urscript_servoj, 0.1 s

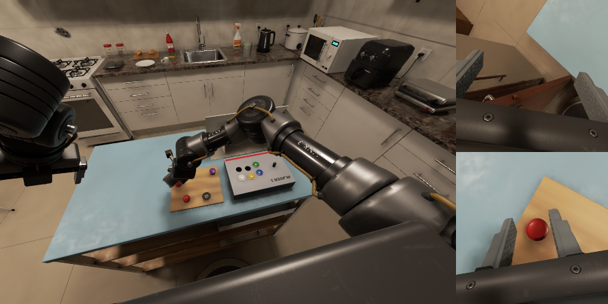R joints 85 -9 -117 82 -40 -28 -44, 545 143 79, 44 36 -82, 64 -77 1, 40. L joints 147 15 -138 139 -75 25 -153, 382 355 381, 5 62 -78, 41 -73 -55, 110. Torso joints 847. Base. Camera 127 -15 680, 64 -14 -75, -22 -98 0
servoj([1.4860, -0.1627, -2.0432, 1.4347, -0.7056, -0.4898, -0.7646]) # right
rq_move(162) # right
servoj([2.5653, 0.2607, -2.4063, 2.4267, -1.3121, 0.4303, -2.6727]) # left
rq_move(0) # left
set_torso([0.847])
set_base([0.000, 0.000, 0.0000])

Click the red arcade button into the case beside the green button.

servoj([1.4810, -0.1577, -2.0499, 1.4364, -0.6861, -0.4933, -0.7807]) # right
servoj([2.5659, 0.2636, -2.4076, 2.4286, -1.3122, 0.4282, -2.6733]) # left
